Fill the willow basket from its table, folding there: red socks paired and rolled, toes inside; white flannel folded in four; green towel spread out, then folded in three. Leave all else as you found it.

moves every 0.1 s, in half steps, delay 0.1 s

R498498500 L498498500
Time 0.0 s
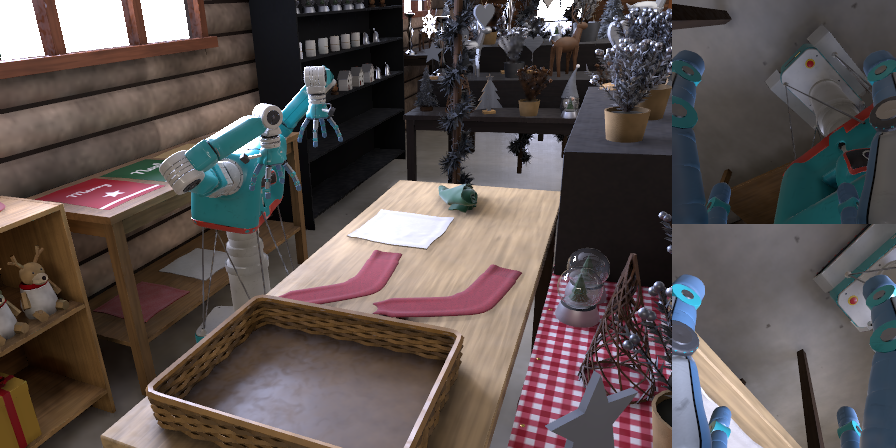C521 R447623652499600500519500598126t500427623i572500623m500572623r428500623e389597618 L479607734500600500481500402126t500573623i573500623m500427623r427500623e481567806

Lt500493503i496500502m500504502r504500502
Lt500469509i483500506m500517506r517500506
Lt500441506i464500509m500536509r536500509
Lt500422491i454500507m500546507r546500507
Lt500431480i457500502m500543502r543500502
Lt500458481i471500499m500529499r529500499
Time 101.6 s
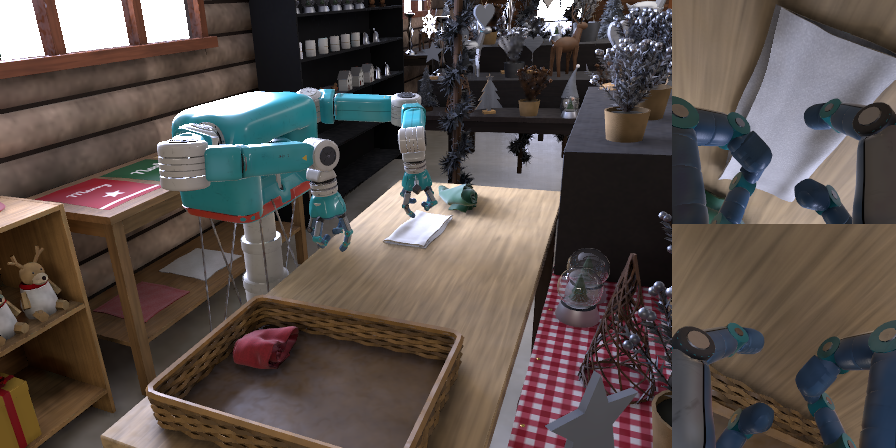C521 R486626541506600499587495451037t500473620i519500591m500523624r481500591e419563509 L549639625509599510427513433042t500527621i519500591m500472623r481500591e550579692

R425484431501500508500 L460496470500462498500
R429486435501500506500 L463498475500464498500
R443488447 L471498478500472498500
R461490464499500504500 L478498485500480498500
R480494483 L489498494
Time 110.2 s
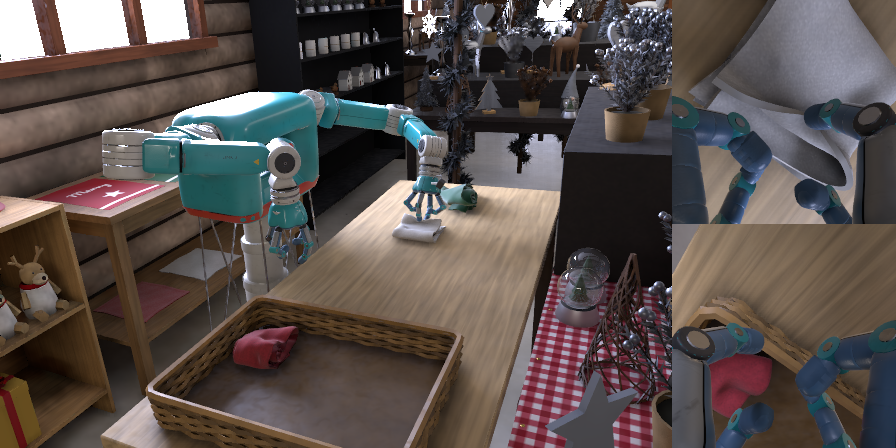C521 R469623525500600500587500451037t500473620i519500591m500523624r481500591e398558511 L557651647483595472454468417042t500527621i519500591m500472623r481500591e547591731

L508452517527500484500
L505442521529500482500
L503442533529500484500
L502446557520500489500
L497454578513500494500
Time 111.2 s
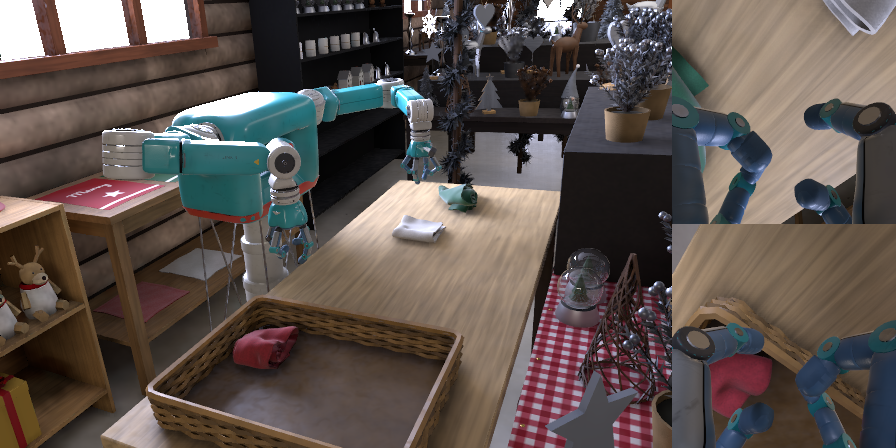C521 R469623525500600500587500451037t500473620i519500591m500523624r481500591e399558511 L559629680500600500451500413042t500527621i519500591m500472623r481500591e539569753

L492470584
L495476566
L495484546
L499492524
hold
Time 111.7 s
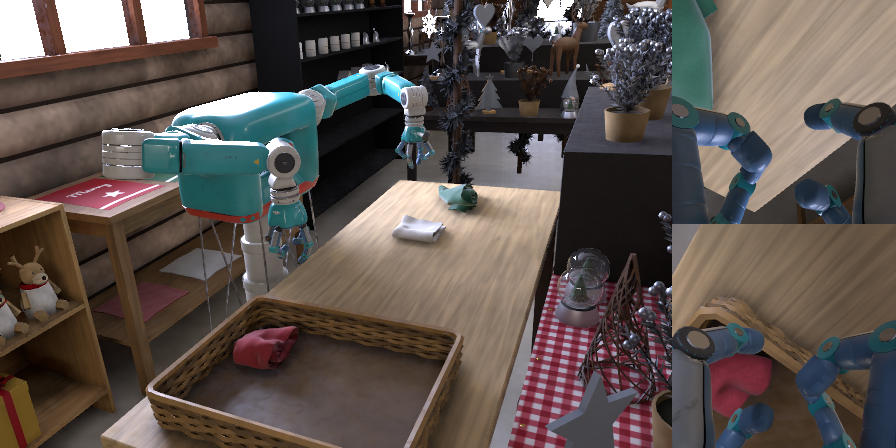C521 R469623525500600500587500451037t500473620i519500591m500523624r481500591e399558511 L558623698500600500451500413042t500527621i519500591m500472623r481500591e528562765

hold
hold
Rm500505500
hold
hold
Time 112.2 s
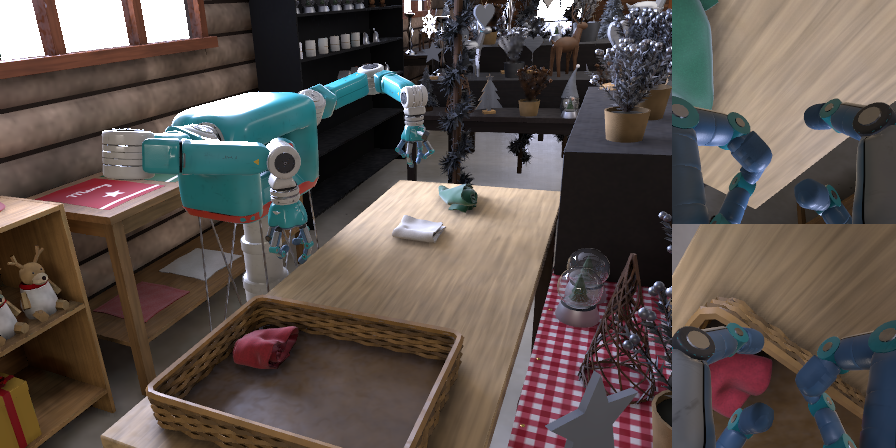C521 R469623525500600500587500451040t500473620i519500591m500526624r481500591e398558511 L558623698500600500451500413042t500527621i519500591m500472623r481500591e529562764

hold
hold
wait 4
R509500520500500498500
R522502542503500496500
R537506564503500496500
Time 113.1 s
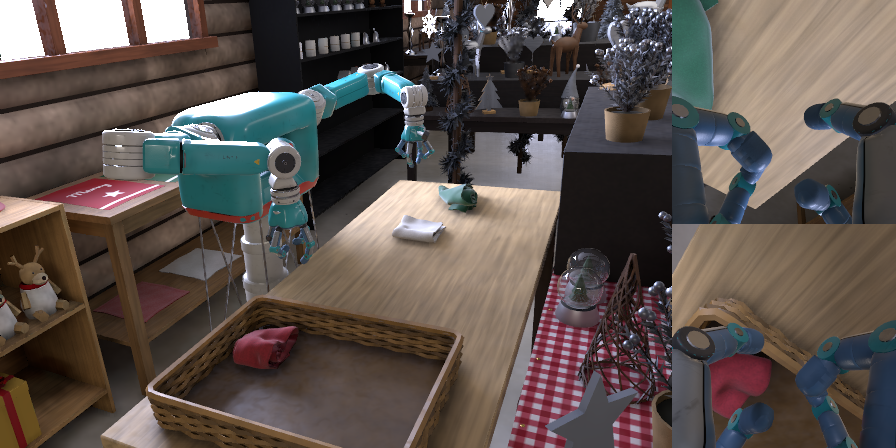C521 R470623527501600500587499451042t500473620i519500591m500528624r481500591e401559510 L558623698500600500451500413042t500527621i519500591m500472623r481500591e529562764

R547508580503500494500e566518493
R552508588503500492500e575518497
R552510590503500492500e583520502
R551510592503498494500e588520507
R551508592503498494500
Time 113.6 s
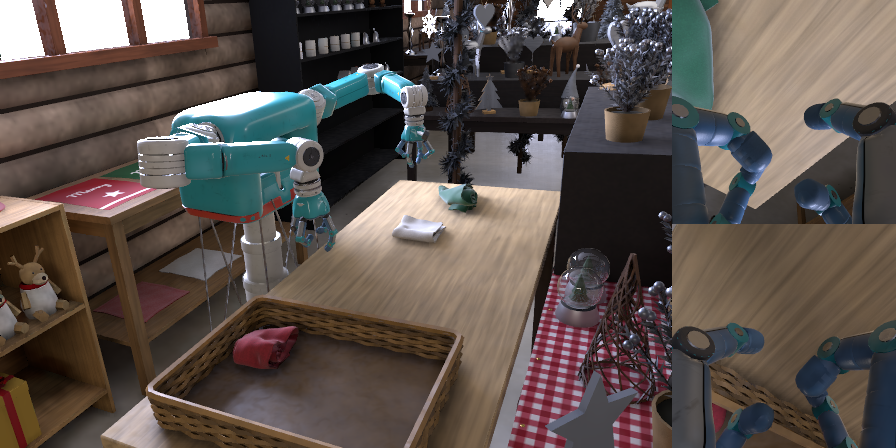C521 R484627550506600503587496451042t500473620i519500591m500528624r481500591e423564510 L558623698500600500451500413042t500527621i519500591m500472623r481500591e529562764

R554508591503500492500
R553506593505500493500
R551506592505500493500
R551506592503500492500
R552506590503500492500
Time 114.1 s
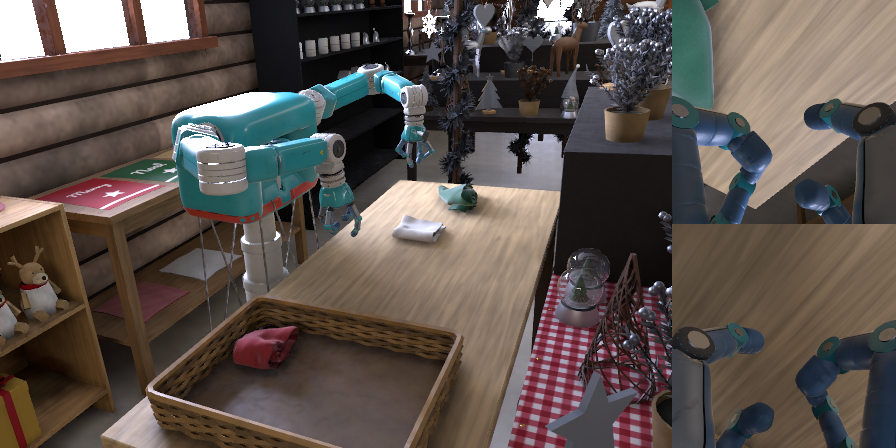C521 R499629575512599506587492451042t500473620i519500591m500528624r481500591e448571518 L558623698500600500451500413042t500527621i519500591m500472623r481500591e529562764

R552506590503500492500
R552506590505500493500
R551508592505500493500e571510565
R551508592503500492500
R552506590503498492500
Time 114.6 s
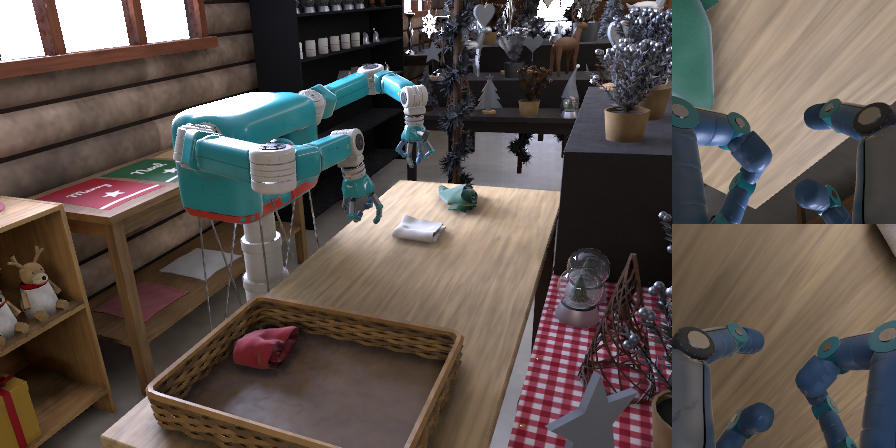C521 R514632600518598509586489451042t500473620i519500591m500528624r481500591e469575535 L558623698500600500451500413042t500527621i519500591m500472623r481500591e529562764

R552510590503498492500
R552512590503500492500
R551512592503500492500
R550512590503500492500
R550514588505500493500e532510585
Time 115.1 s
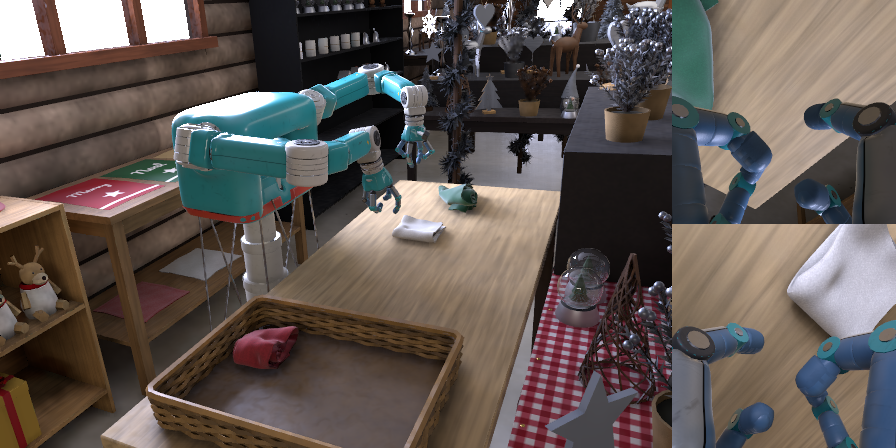C521 R529635625524596512586485451042t500473620i519500591m500528624r481500591e483579558 L558623698500600500451500413042t500527621i519500591m500472623r481500591e529562764

R547514583
R537510566503498494500
R526506546
R513500524
hold
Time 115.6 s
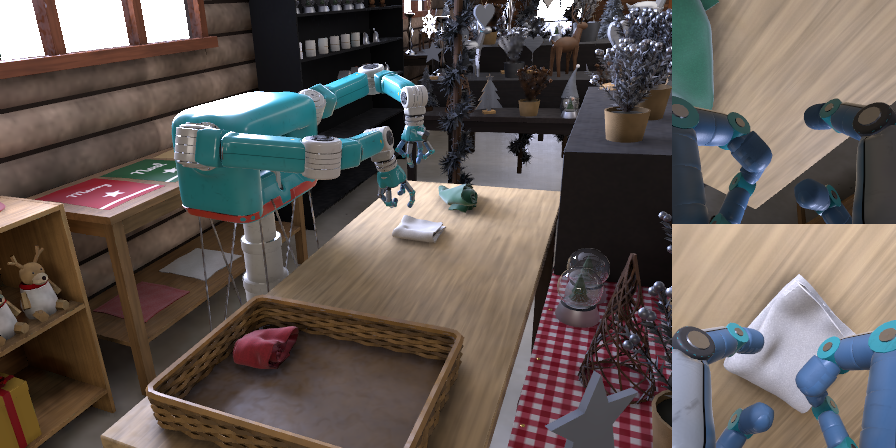C521 R540639643528595514585482451042t500473620i519500591m500528624r481500591e487581574 L558623698500600500451500413042t500527621i519500591m500472623r481500591e529562764

hold
R498498500
R498502500
R500514500
R500530500
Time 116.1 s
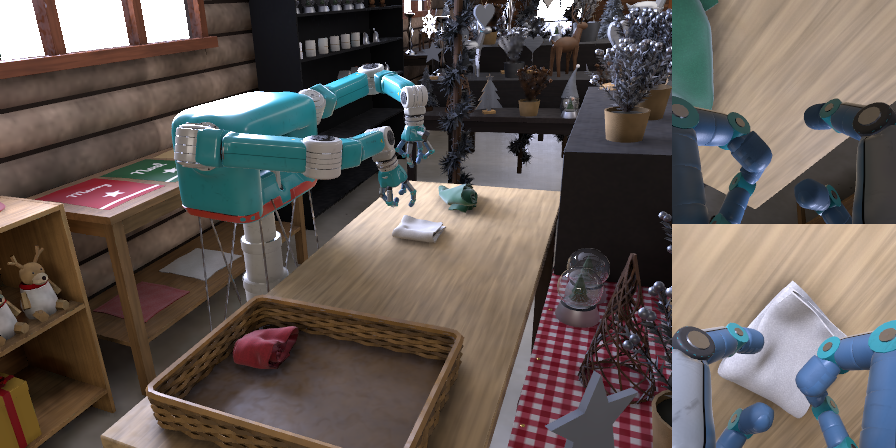C521 R540640643528595514585482451042t500473620i519500591m500528624r481500591e487582574 L558623698500600500451500413042t500527621i519500591m500472623r481500591e529562764

R500544498
R498552498
R500552498
R500550500
R500544500e495520505
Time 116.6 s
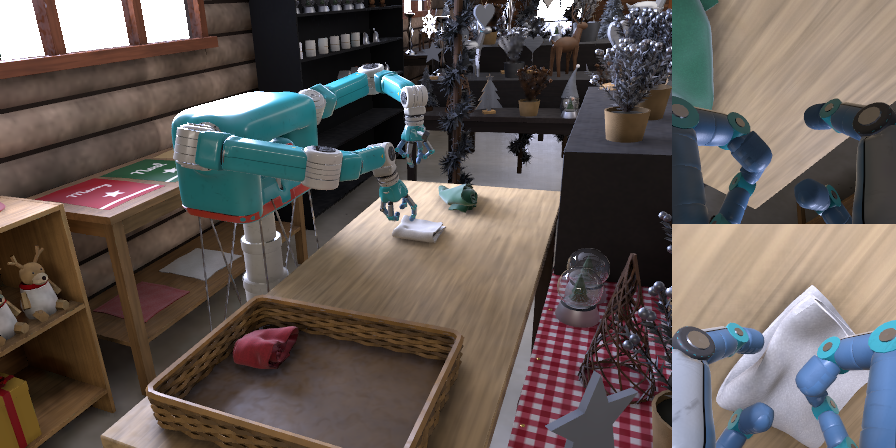C521 R540653643528595514585482451042t500473620i519500591m500528624r481500591e486591576 L558623698500600500451500413042t500527621i519500591m500472623r481500591e529562764

R498536500
R498518500
R498512500500500500500
hold
R498510500t500502498m500500501
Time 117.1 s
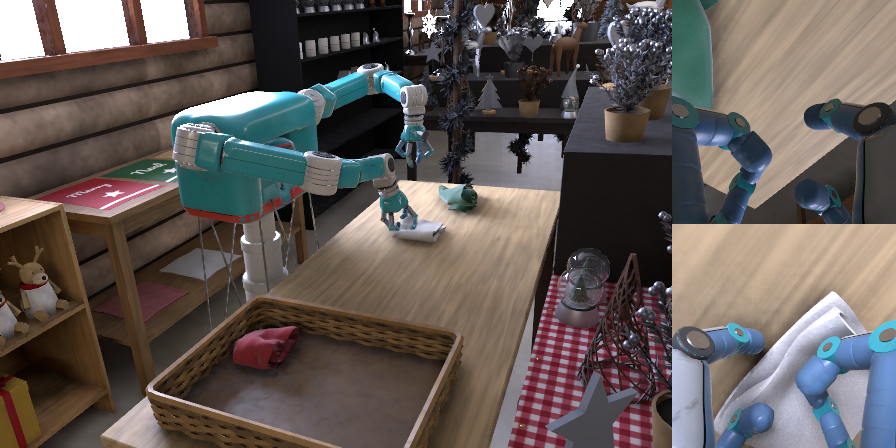C521 R540658643530594514585481451041t500473620i519500591m500528622r481500591e485592576 L557623698500600500451500413042t500527621i519500591m500472623r481500591e529562764

Rt500503499m500493501
Rt500503500
Rt500508505m500491500
Rt500509504m500490499
Rt500511502m500490499
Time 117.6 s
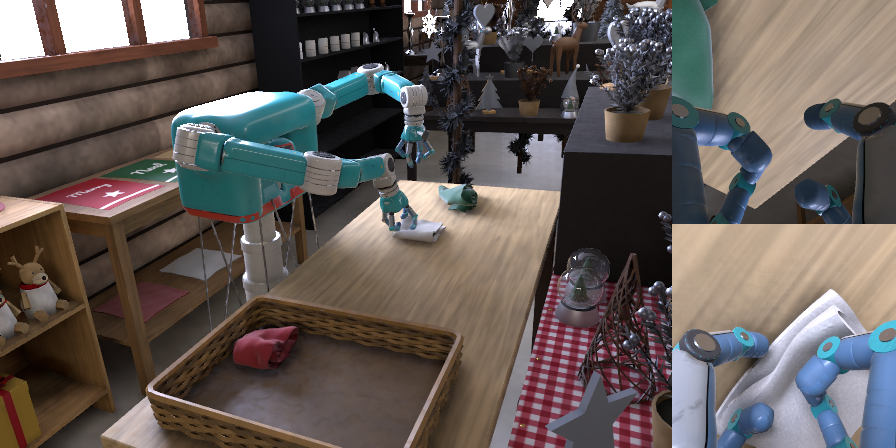C521 R541658642530594514585480451031t500481622i519500591m500526623r481500591e485592576 L557623698500600500451500413042t500527621i519500591m500472623r481500591e529562764

Rt500515498m500490498
Rt500516495m500489498
hold
hold
hold
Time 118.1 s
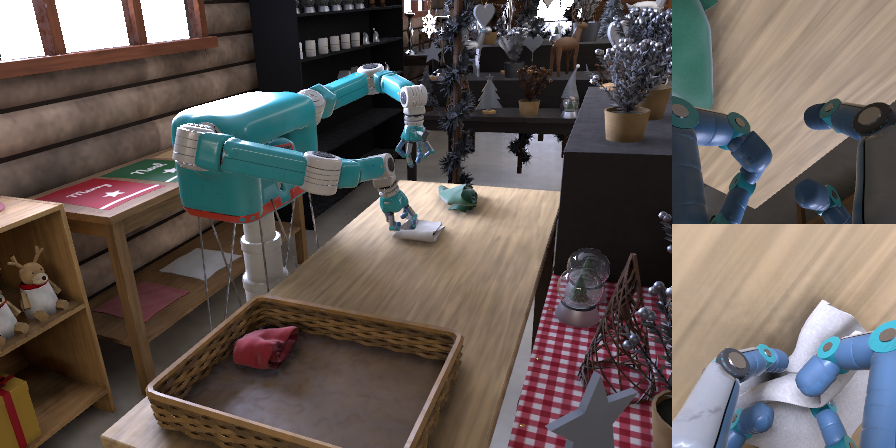C521 R541658642530594514585480451016t500496620i519500591m500525623r481500591e485592576 L557623698500600500451500413042t500527621i519500591m500472623r481500591e529562764

Rt500505497
R498504500
R503486496503500505500
R509466493m500489498
R514448490504500503500m500488497
R515434492504500501500m500488496
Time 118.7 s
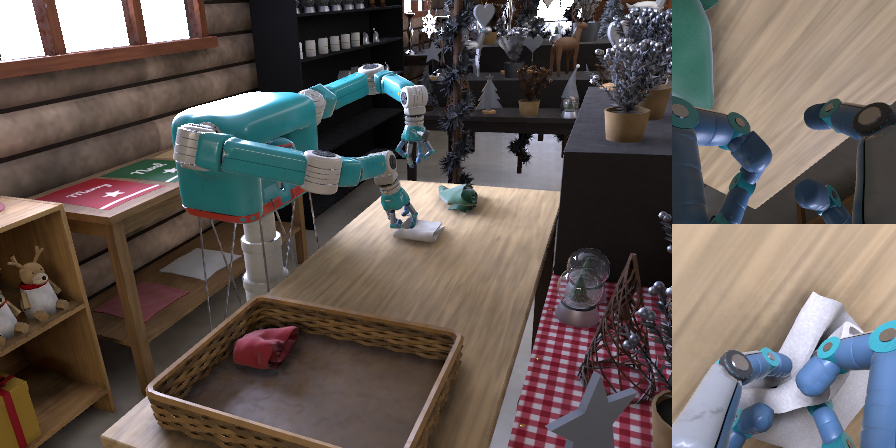C521 R542653641529594515585482450008t500498619i519500591m500520623r481500591e486589574 L558623698500600500451500413042t500527621i519500591m500472623r481500591e529562764

R518428490504500499500m500488496
R518420490m500488495e504456488
R516412490499500496500m500487495e505448493
R515408492497500493500e503446494 L498498502
R515404492497500492500
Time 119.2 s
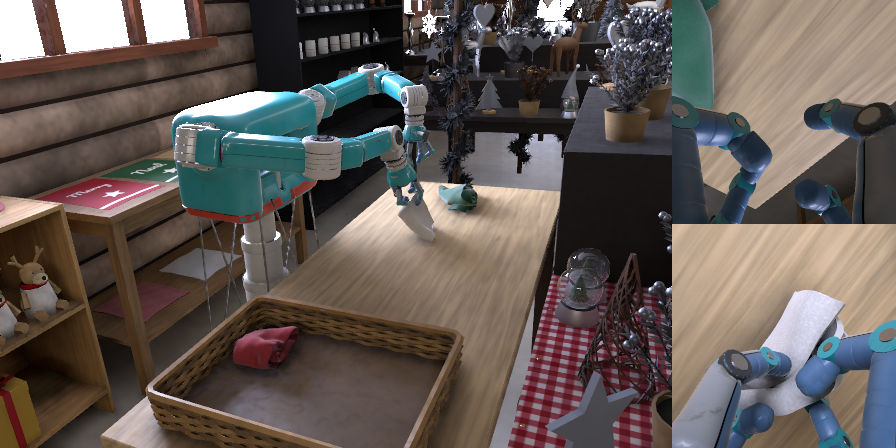C521 R547632639531594517585481450006t500497619i519500591m500517623r481500591e487577572 L558623698500600500451500413042t500527621i519500591m500472623r481500591e529561764

R516402488497502492500m500487494
R515404482495502491500m500486494
R511412465493502491500
R503430440493502493500
R494452418493502495500m500486493e479466438
